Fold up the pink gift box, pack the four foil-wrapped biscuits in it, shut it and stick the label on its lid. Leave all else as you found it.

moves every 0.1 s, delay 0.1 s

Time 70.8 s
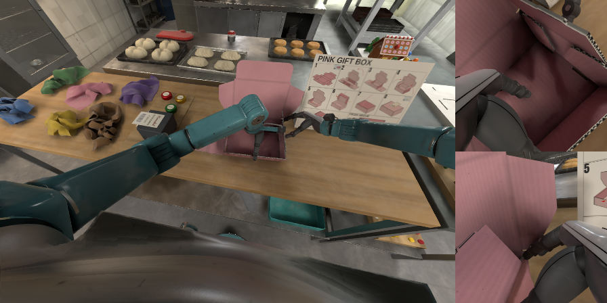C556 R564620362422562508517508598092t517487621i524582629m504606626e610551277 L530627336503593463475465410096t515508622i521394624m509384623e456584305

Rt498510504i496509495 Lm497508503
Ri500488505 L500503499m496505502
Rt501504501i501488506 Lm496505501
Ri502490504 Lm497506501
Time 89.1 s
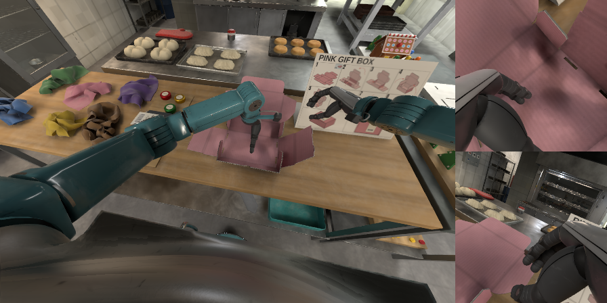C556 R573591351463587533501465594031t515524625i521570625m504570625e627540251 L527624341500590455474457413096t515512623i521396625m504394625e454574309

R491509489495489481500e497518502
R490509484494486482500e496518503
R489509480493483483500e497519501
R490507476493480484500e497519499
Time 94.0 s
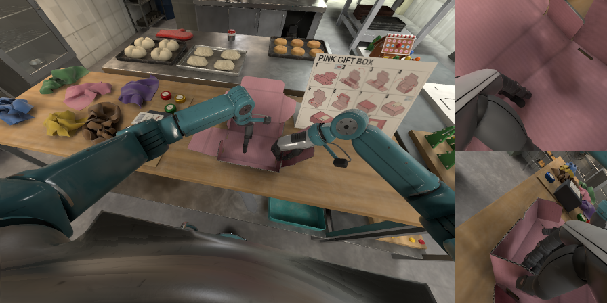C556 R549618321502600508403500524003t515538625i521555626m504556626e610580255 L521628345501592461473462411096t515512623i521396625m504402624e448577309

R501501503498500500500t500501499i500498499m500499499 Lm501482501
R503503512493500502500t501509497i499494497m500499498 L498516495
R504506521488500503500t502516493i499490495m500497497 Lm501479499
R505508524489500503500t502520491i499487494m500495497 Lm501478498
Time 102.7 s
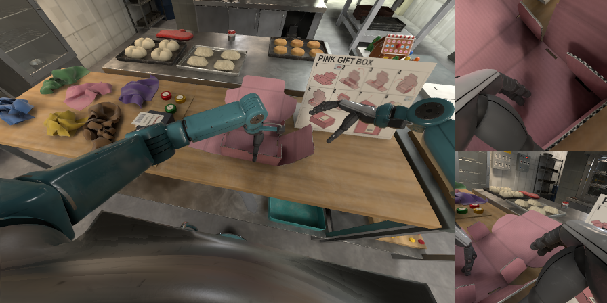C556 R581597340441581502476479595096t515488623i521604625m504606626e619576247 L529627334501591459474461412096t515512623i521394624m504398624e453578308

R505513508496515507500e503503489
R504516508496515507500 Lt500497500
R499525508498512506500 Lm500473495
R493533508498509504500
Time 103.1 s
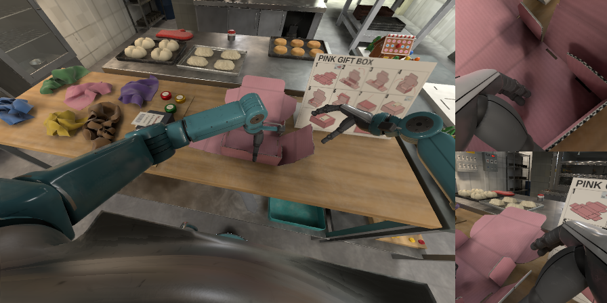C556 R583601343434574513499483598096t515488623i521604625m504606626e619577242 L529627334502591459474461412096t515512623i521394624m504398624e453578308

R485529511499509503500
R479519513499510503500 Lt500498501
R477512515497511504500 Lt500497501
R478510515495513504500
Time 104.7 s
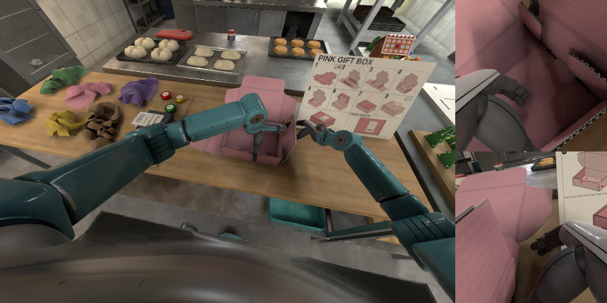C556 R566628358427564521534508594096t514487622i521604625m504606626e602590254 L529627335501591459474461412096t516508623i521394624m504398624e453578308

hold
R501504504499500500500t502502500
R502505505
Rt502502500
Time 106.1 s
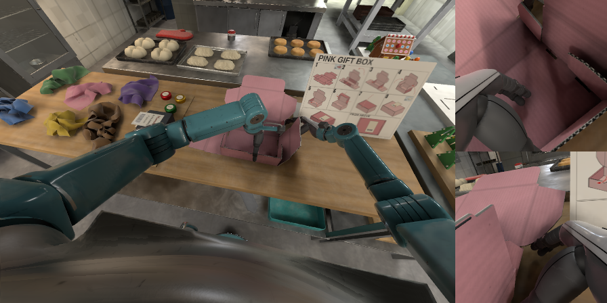C556 R566629363422561510517505598096t516492623i520604625m504606626e596587263 L529627335501591459474461412096t516508623i521394624m504398624e453578308

R489483494504488507500
R487484489500489507500i503503499
R488487487494491507500t501500500
R489491486488494506500i504504499 Lt499499500m503475494
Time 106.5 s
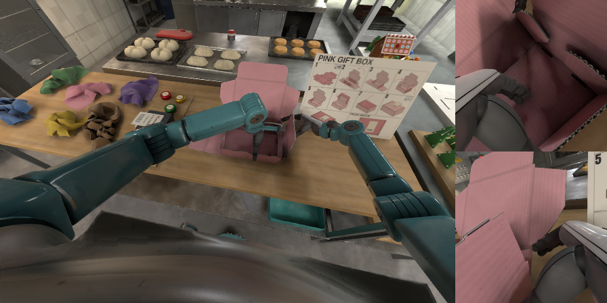C556 R562622359415553500502502600096t516493623i518604624m504606626e595587265 L529627335501592460474462411096t516508623i521394624m503393624e453578308

R488493486485497506500
R487495485484499505500 Lm504476495
R487496485483500504500i505495502e512497493 Lm504477495
R489498485484501503500i506493503e511497493 Lm505477495
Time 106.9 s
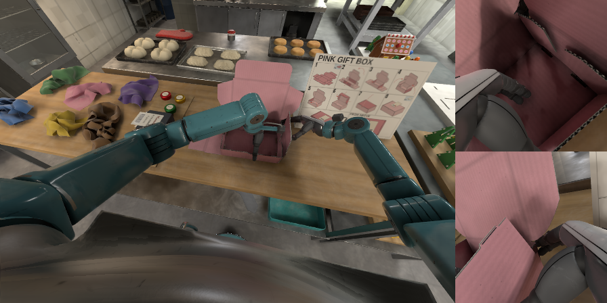C556 R559618352411545490501523597096t516493623i520612622m504608625e599586263 L529627335501592460474462411096t516508623i521394624m503394624e453578308

R491500490489500502500i504493503e506498495
Ri503494502 Lm505478496
Ri500493502m500493501 Lm505479496
Ri499493503m500492502
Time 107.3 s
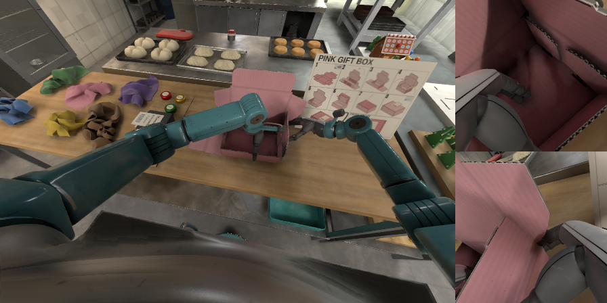C556 R558617350410542488503533594096t516492623i525608623m504611624e602584260 L529627335501592460474462411096t516509623i521394624m504394624e453578308

Rm500491502 Lm505479496
Ri498494502 Lm505480497
Rt500500501i498493502m500490502
Ri497493502m500489502
R495505497i497493502m501489503 Lm505480497
Rt500501500m501488503
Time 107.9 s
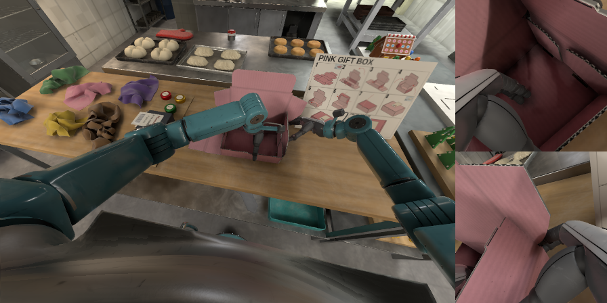C556 R558617350410542488502533594096t516492623i523606624m504610624e602584261 L529627335502592460475462411096t516509623i521394624m504395624e453578308

Ri497493502 Lm504481497
Rm501487503 Lm504481498
hold
Rm501487503 Lm504481498
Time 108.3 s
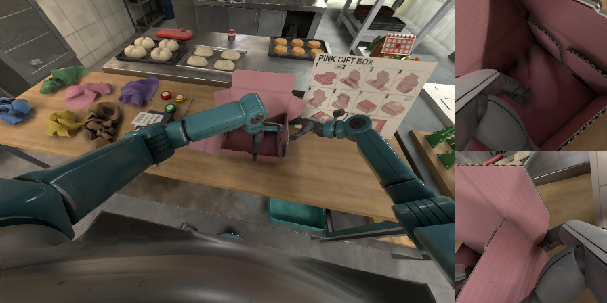C556 R558617350410542488502533594096t516492623i522606624m504609624e602584261 L529627335502592460475462411096t516509623i521394624m504395624e453578308

Ri497492502m501486503
Ri497491502
Ri498491502
Rt500501500i498490502m501486502 Lt498498500
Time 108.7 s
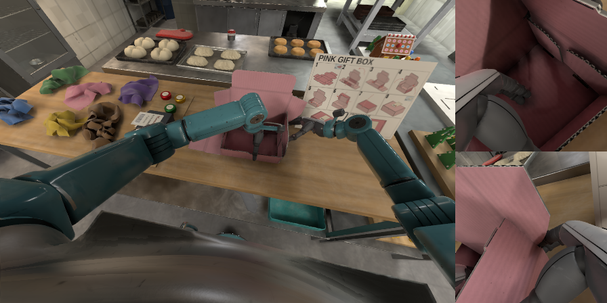C556 R558617350410542488503533595096t516492623i521604624m504608625e602584261 L529627335502592461475462411096t516509623i521394624m504396625e453578308

Ri498489503
Ri498487503
Ri498487503m502486502
hold
hold
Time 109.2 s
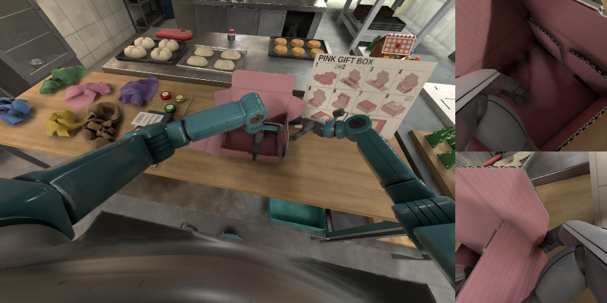C556 R558617350410542488503533595096t516492623i521602625m504606625e602584261 L529627335502592460475462411096t515508622i521394624m504396625e453578308

Lm504479496
Lm504478496
R494504496
R496504501m502489501 Lt499499500
R498505508499496500500i499489502
R496505509499494499500m502491501 Lm504478496
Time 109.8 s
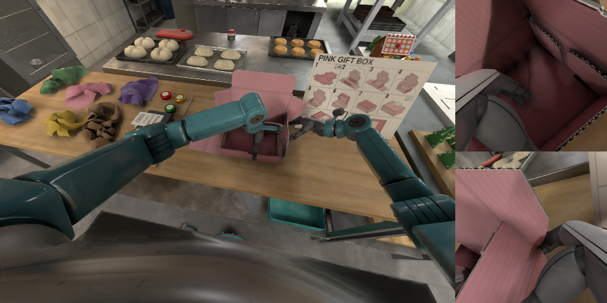C556 R559617351410542487502533594093t516492623i520598626m504602626e602584262 L529627335501592460474462411096t515508622i521394624m504396625e453578308

R494504506499492499500i500493501m501495501 Lm504478496
R495504502498493500500i500494502m500499501 L500516498t500500501
R496504498498496500500m500502500 L502514500
R496504497i501497500m499503500 L505513502
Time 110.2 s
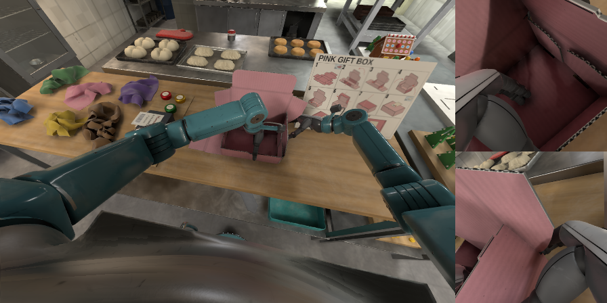C556 R558617353412542480494533594089t515492623i520595627m506598627e597581269 L529627335501592460475462411096t515509622i521394624m504396625e453578308

R496504496i501498500m499504500 L506513503m504476495
Ri501500500m499504500 L505515502
R496504497499499500500i501501499m499504499 L504517500m506471493
Ri501502499m499504499 L503518498m507469493
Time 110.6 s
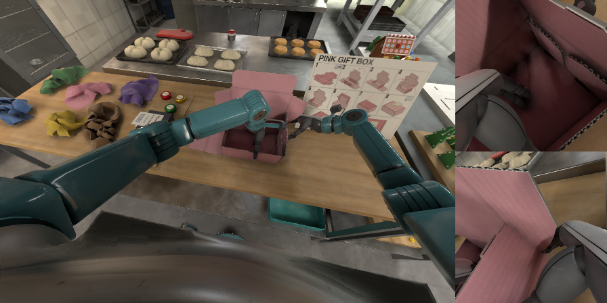C556 R557617352412543480494533594092t515493623i520597627m505603627e598581268 L530627337500591458475460412096t514511622i521394624m502402626e456577308

Ri501503499 Lt502496500m507467492
Rt502499500i501504499 Lt503496500m508466491
Ri501504499 Lt503497501m509465491
Ri501504499 Lm509464490
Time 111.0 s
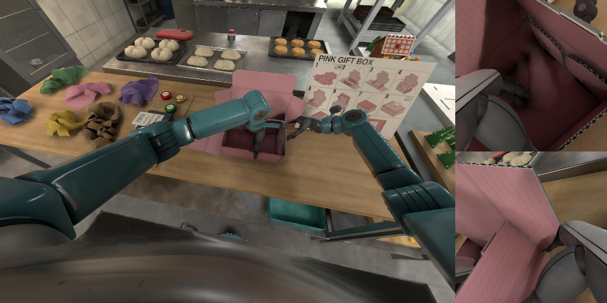C556 R557617352412543479494533594096t516493623i521602626m504606626e598582268 L531627337500591458475460412096t514509622i521394624m502403625e457576308

Ri501502499 Lt503498501m510463490
Ri500502499 Lm511463489
Lm511462489
R501504501 Lm511463488
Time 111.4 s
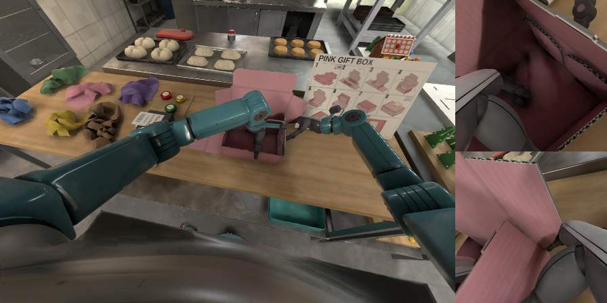C556 R557617352412543479494533594096t516492623i522604625m504607625e598582268 L531627337500591458475460412096t515510623i521394624m504400625e457577308

Rm501498500
Ri500503499 Lm510464488
hold
Rt500501500m500498500 Lm507467490
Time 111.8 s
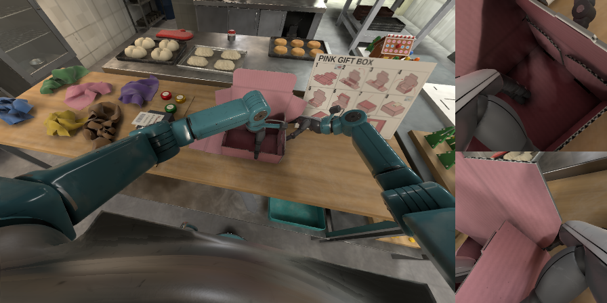C556 R557617352412543479494533594096t517492623i522605624m505607625e598582268 L531627337501591458475460412096t515509623i521394624m506396623e457577308

Lm507468491
Rt499500500 Lm506468491
Rm500496501 Lm505469491
Lm505469492
Lm504470492
Ri499499500m499495501
Lm504470493
Lm503471493
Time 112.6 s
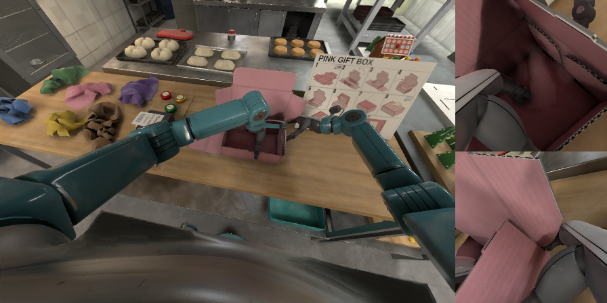C556 R557617352412543479494533594096t516492623i521607624m504608625e598582268 L531627337501591459475460412096t515510623i521394624m506397623e456577308

hold
Lm503471494
Lm503472494
Ri501503499
Lt503498500m503472494
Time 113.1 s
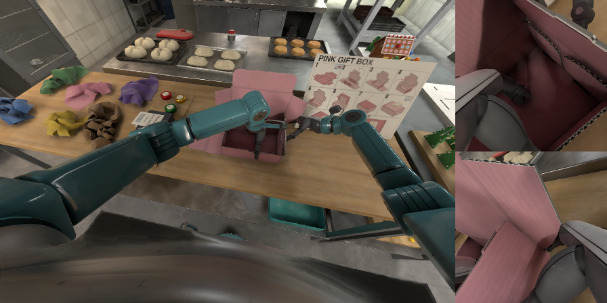C556 R557617352412543479493533594096t516492623i521604625m504606625e598582268 L531627337501591459474460412096t515510622i521394624m505397623e456577308

R501503502497501499500i501504499m500497500
R501501503493503498500 Lm503473495
R501499503490504497500i500501500
R501498503490504497500t501501500m500495501
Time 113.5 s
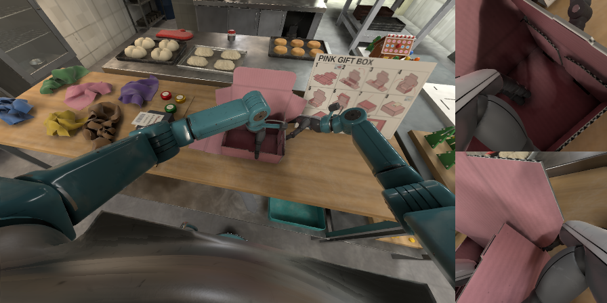C556 R556617352412543479496538592096t515492623i522607624m504608625e598581268 L531627337501591459474461412096t516509622i521394624m504398624e456577308

R500499502492507498500i500498501
R498502501496513499500
R496505498501516500500m500493501
R495506497505517500500
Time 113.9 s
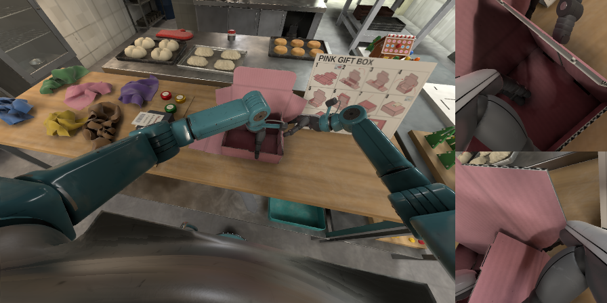C556 R555616353411543487509545589096t515492623i522605624m505608625e601581266 L531627337501591459474461412096t516509622i521394624m504398624e456577308

R495507496508516500500t502500500i499500500 Lm503473495
R494509495510514500500i499500500m499494501 Lt501499500
R493510495513512499500e506513474
R494511496515509498500
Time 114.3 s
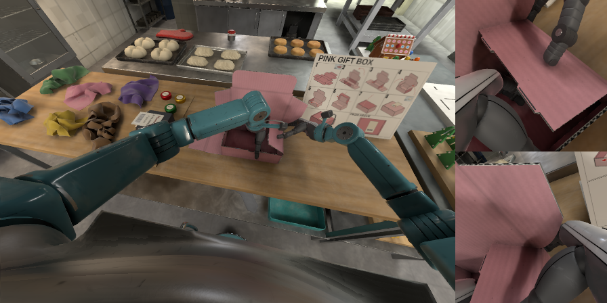C556 R553617352410543512527533590096t517492622i521607624m504604626e605587255 L531627337501591459474461412096t516509622i521394624m504398624e456577308

R497511496512508498500m499497500 Lt501499501
R501510498505511499500t498501500m499498500
R505508500500514500500t497501500i499497501m500499500 Lt501498501
R506507501498516500500t496501500m500501500
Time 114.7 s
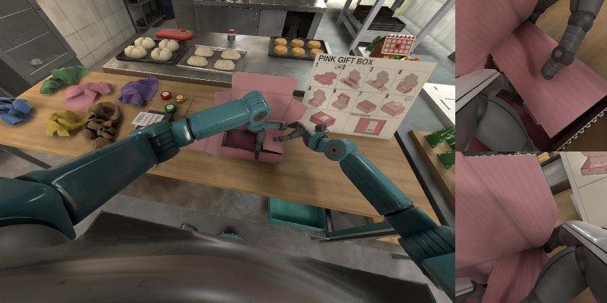C556 R553619352414542529540520589096t519491622i521608623m504603626e605591247 L531627337501591459474461412096t516511622i521394624m504398624e456577308

R507505502498516500500i500497501
R508505502498516501500t495502500i501500500 Lt500498500
R507505499498515501500m500501500 Lt500498500
R504505493498513501500t495503500m500502500
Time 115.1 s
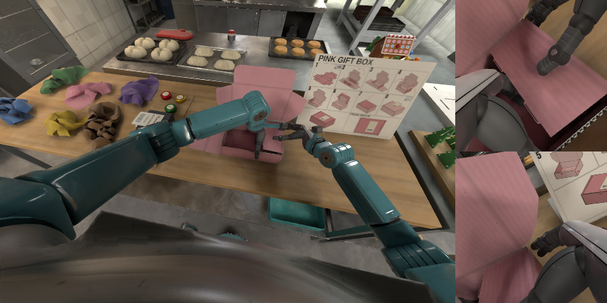C556 R556620353422542546558524578096t518490622i521605624m504604626e598598242 L531627337501591459474461412096t516509622i521394624m504398624e456577308

R502505488t495503500
R498505485499501500500t494502500
R496504486499495500500 L498514496493499501500m504474495
R495504490499490500500 L495509491492494501500
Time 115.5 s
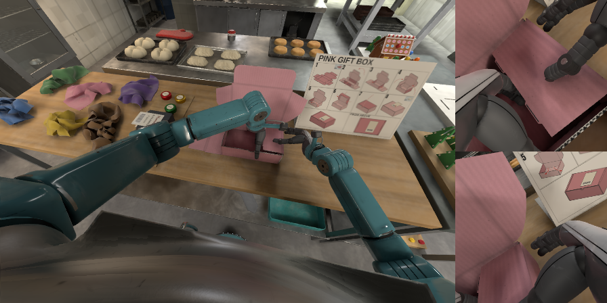C556 R555620347425542550563526573096t518493623i522605624m504606626e593603236 L531627337501591459474461412096t516509622i521394624m504398624e456577308

R496503495500490500500t494500500 L493505490494492500500
R498503498500494499500t493499500 L494503495501494498500t500502501m501479496
L496501502508497497500t499504500m500485496e486503500
Rt493499499 L497497505512498497500t499503500m500492498
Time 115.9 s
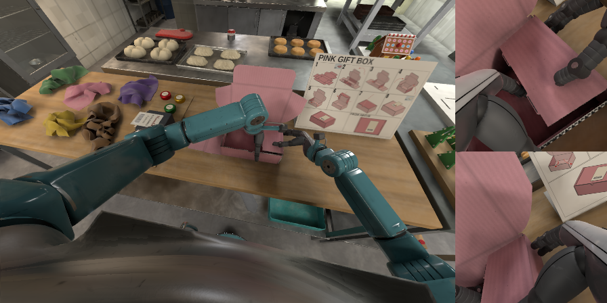C556 R553620344420543542555527579096t518494623i522606624m504606626e599600235 L529626334507593463482464408096t516510623i521394624m508377622e452579307

R500502498 L499492505514498497500m497507502
L499491504515498496500t500501500m496515505
Ri499500500 L499491503516498496500m497516504
Rt494500500 L499491502517498496500m499512502
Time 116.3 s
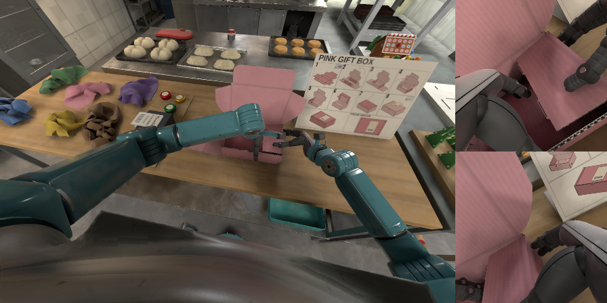C556 R553620344420543542555527579096t516493622i521606624m504606626e599600235 L529623337513598484484486402096t515512623i521394624m505384624e447580307

L499491500518498495500
L499491499519499495500
Ri501500500 L500491497519501495500
Rt494500499 L501492497519503494500e488504497
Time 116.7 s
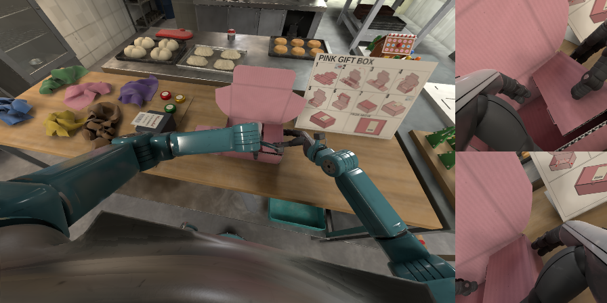C556 R553620344420543542555527579096t516493623i521606624m504606626e599600235 L529619338520597511485514402096t515512623i521394624m505393625e442583305

L501494497516505494500e487503497
L502495497512507495500
L503497497508507497500
Rt495500500 L503498497507507497500
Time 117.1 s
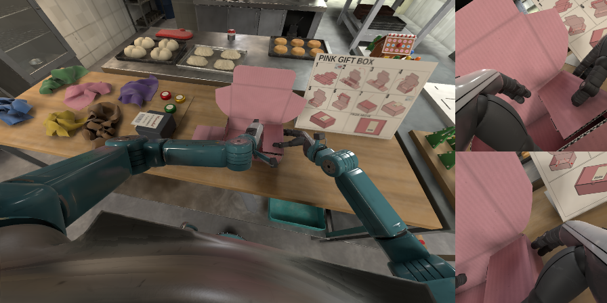C556 R554620344420543542555527579096t515493622i521606624m504606626e599600235 L530616337529591529480535409096t515512623i521394624m505393625e437584303

L504498498506509497500
L508499497503514497500
L508500498501514498500
Rt496500499 L505500499500508499500
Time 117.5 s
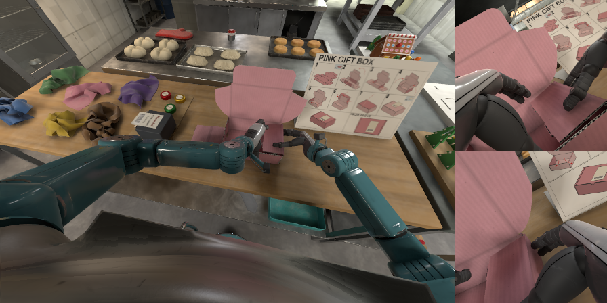C556 R554621344420543542555527579096t515493623i521606624m504606626e599600235 L532615336538588529467542416096t515512623i521394624m504393625e433584303

L501500500500503499500
hold
Rt496500500i499499500
hold
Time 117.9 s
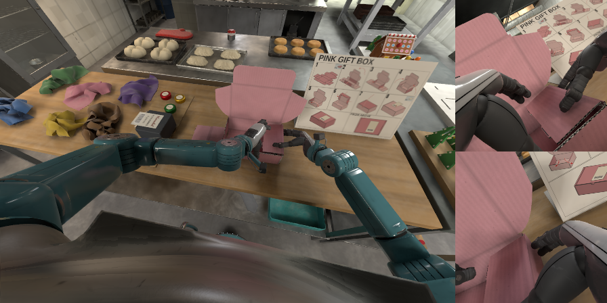C556 R554621344420543542555527579096t516493623i521606624m504606626e599600235 L533615336540587528464543417096t515512623i521394624m504393625e431583304

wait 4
Ri501500501
hold
hold
hold
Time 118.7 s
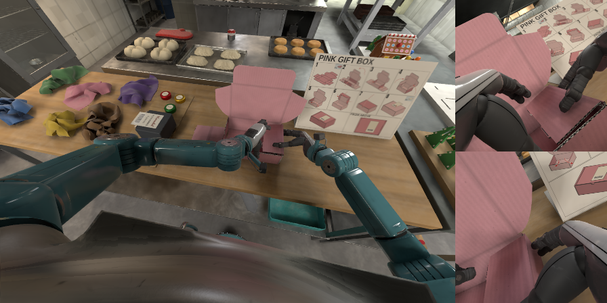C556 R554621344420543542555527579096t516493623i521605624m504606626e599599235 L533615336540587528464543417096t515512623i521394624m504393625e431583304

Ri500501500
hold
hold
hold
hold
Rt496500500
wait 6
R499502498 L503503500495503503500
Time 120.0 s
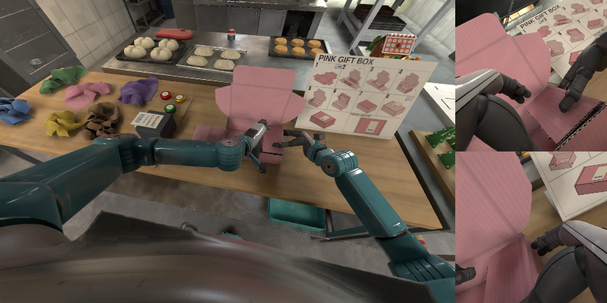C556 R554621344420543541555527579096t516493623i521606624m504606626e599599235 L533615336540587528464543417096t515512623i521394624m504393625e431583304

R499502497 L505505500489505506500e506485512
R499502497 L505505501487504506500e508483513
L504505502487501505500
L502506502488500504500
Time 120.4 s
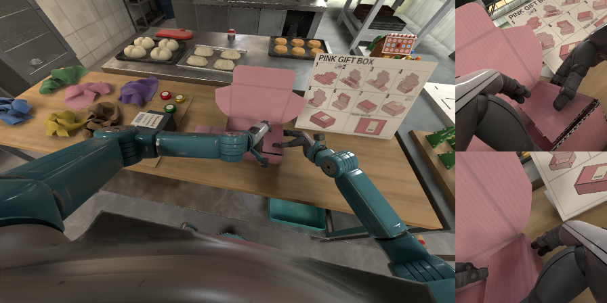C556 R553621344420543542555527579096t516493623i521606624m504606626e599600234 L535617335535592515458530415096t515512623i521394624m504393625e433579307

R500502498500499500500 L502505501490499503500
R502501498499495501500 L502504501493499501500
R505500499497490501500 L502503501494499501500
R507499499496487501500t497500500 L502504500494500501500m500501500
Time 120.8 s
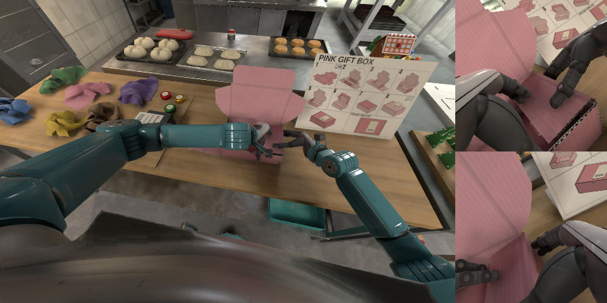C556 R554621343418542539553528580096t515493623i521607624m504606626e601598235 L535619335531595502457516411096t515512623i521394624m504393625e436576309

R507498500497486501500 L502505500493500501500
R507499500498486501500t499500500 L502506499492500502500
R507499500499485500500t500500499i500498501 L502507498490500503500m499502501
R508501499502484499500t501500500 L503509497486501503500
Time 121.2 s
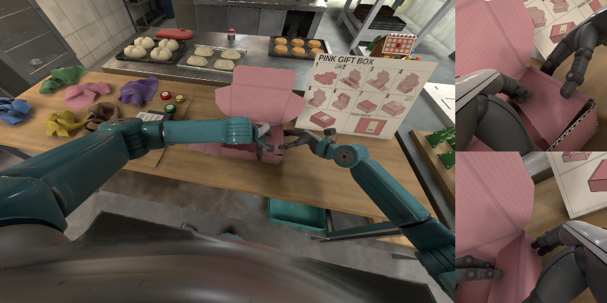C556 R556620343412543521536532587096t513493623i521607624m504606626e609590241 L536621335530595493458506410096t515512623i521394624m504392624e438575310

R507502499505485499500 L504510497483503503500
R504504498509491500500 L505510496483505502500
R500505497512498500500t500498500 L506509494484507502500e512493504
R498507496514501499500t500496500 L507507494486508501500i501503501m501499500
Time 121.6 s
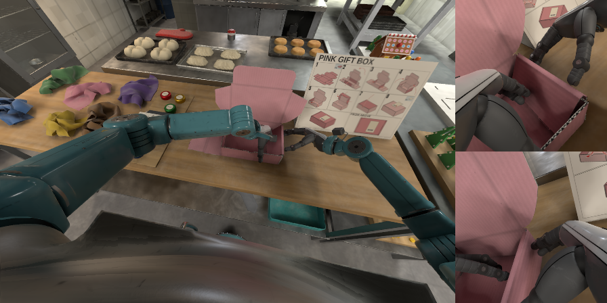C556 R559621342410543507519526595096t515492623i521605624m504606626e609589243 L537624333525592471454485412096t515512623i521392623m504394626e442574311

R497506497514502498500t501496500e494510488 L508505495488508500500
R498504499t501497500 L509504495492510501500
R498501500503500500500i501501500 L511503493495513502500i503501501
L513503492498511501500i504501500
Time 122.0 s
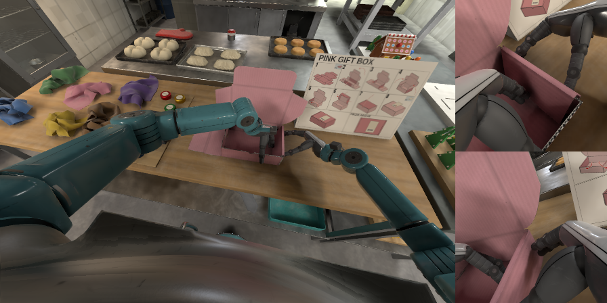C556 R559624341411543516522509597096t514487623i520604625m504606626e607592239 L540626331519587454446471421096t515512623i517395624m504394626e447572312

Ri503503499 L513503492500508500500
Rt502502500 L511501493502507498500i506499500
R495501500t502502501 L507497497504505497500i506498500
Rt502503501 L507496497505504496500t499498501i508499501
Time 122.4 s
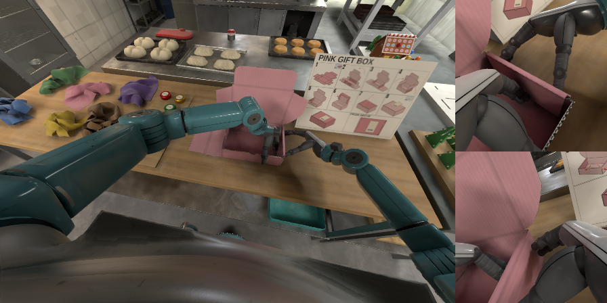C556 R559624341411542516522509597096t514486622i520605624m504606626e607592239 L543626329514587453438471427096t516514622i517399625m504394626e451571311

Ri502501500 L506495499505502496500i507498500
Rt502504501 Li507496499
L505497498t499495501i508495498
Rt502504501 Li508495499
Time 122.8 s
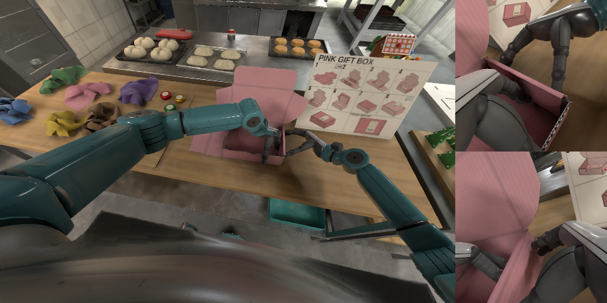C556 R559623341411542516521509597096t515486622i521607624m504606626e607592239 L543626329515590458437477426096t515515622i517403626m504394626e450571311

Lt500495501i508497500
Rt502505502i502499500 Lt500496501i509498501
Rt502506502
Rt502507501i501499500 Li510496499
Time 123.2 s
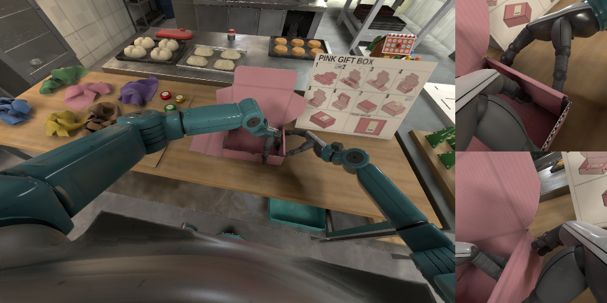C556 R560623341411542516521509597096t515486622i521607624m504606626e607592239 L543626330516590458437477426096t516512623i518403626m504394626e450571311

Rt502507502 Lt499497500i510494498
Rt503508502i501498501 Lt499496500i511493497
Rt503508502 Li511494498
Ri501496501 Li511495499
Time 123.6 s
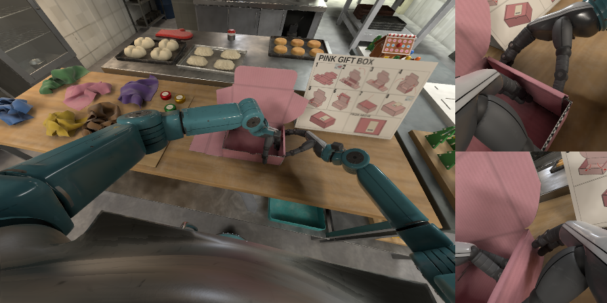C556 R560623341411542516521509597096t515487622i521607623m504606626e607592239 L543626330516590459437477426096t516509623i520404626m504394626e450571311

Rt503507501i501495501 Li510496500
Rt503505501i501494502 Lt498499500i510497500
Ri501491503 Li510498500
Ri501489504
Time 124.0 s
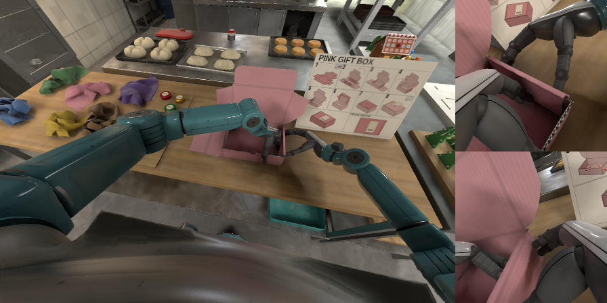C556 R560623341411542516521508597096t514488622i521607623m504606626e607592239 L543626330516590459437477426095t516508623i521404626m504394626e450571311

Ri501489503 Li509497499
Rt504505501i501488503 Lt497499500i509496499
hold
Rt504504501
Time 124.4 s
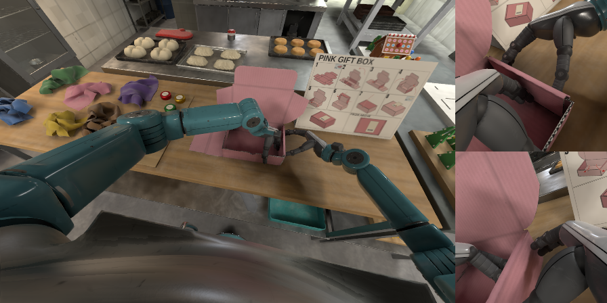C556 R560623341411542517522508597096t514488622i521604625m504606626e607592238 L543626330516590459438477425095t516508623i521405626m504394626e450571311

Ri500489503 Li509496500
Ri500488503
Rt505504501 Li509495499
Ri501489502 Li509492497
Li510490497
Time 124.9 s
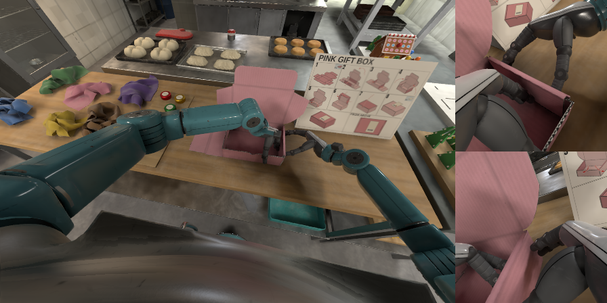C556 R560623341411542517523508597096t515489622i521602625m504606626e607592238 L543626330516590459437477426094t516508623i521406627m504394626e450571311

Ri501489502
Lt497499500i509490497
Ri502491502 L506499496498503498500i509490497
Ri502491502 L506501495496502500500
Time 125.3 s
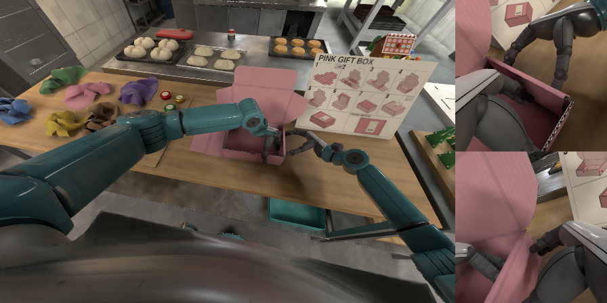C556 R560624341411543517523508597096t515490623i520598626m504606626e607592238 L543626330516590459437477426095t516508623i521405626m504394626e450571311

L505503495493501502500
Rt505502500i503492501 L503504495492501502500i509492498
L501505495493501501500
Rt506502500i503493501 L501507496i507494499
